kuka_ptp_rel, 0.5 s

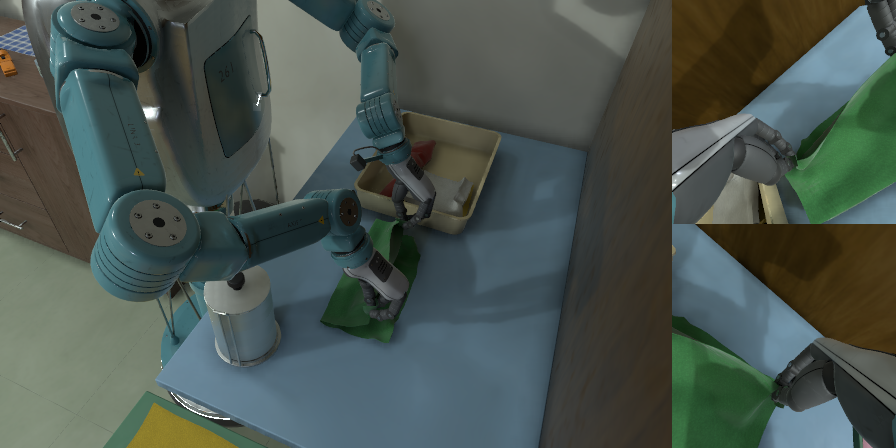R joints 69 54 -98 110 35 -62 87, 446 -241 868, -15 8 -99, 97 -19 -16, 0, tips 13 40 124, 21 46 124, 2 48 125. L joints 62 13 -88 89 32 -73 77, 455 -17 867, -16 -3 -99, -98 12 15, 0, tips 16 -49 121, 24 -55 124, 4 -52 123. Torso joints 377. Base. Camera 519 -775 1582, -19 69 -70, 97 26 0

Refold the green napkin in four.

R: PTP_REL {A1 -1.23, A2 -3.40, A3 -0.66, A4 -8.56, A5 1.60, A6 5.67, A7 -6.02}
L: PTP_REL {A1 -1.20, A2 -3.48, A3 -0.02, A4 -9.63, A5 0.31, A6 4.33, A7 -2.94}
